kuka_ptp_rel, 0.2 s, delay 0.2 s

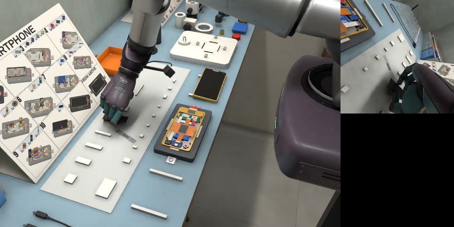R joints 1 79 -32 77 -92 -71 4, 574 -68 14, 31 4 -95, -8 100 1, 10, tips 17 29 107, 18 64 108, 6 43 67, -10 40 59, -21 40 54. Torso joints 855. Camera 189 556 674, 25 -71 -66, -94 -34 1

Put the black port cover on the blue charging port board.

PTP_REL {A1 -0.91, A2 -1.56, A3 -0.80, A4 2.66, A5 0.34, A6 -0.58, A7 -0.94}
GRIP(0.0)
SET_thumb({thumb_x 0.9, thumb_y 1.0, thumb_z -0.4})
SET_ring({ring_x 0.1, ring_y 1.6, ring_z -1.2})
